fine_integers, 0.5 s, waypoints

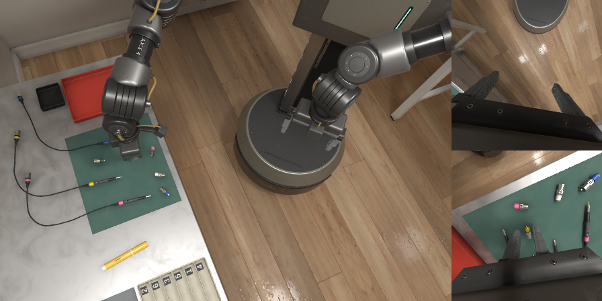R 626 -447 35, 0 -1 -100, 81 59 -1, 25. L 456 -31 164, 0 0 -100, 0 100 0, 110. Camera 930 -140 996, -39 -7 -92, -37 92 9
62611,-44691,3468,14196,28001,-109,2512,45622,-3089,16384,7,-31402,-7,11000

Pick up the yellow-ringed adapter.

62657,-44478,2517,15113,27530,-124,2512,45622,-3077,16382,9,-31404,-3,11000
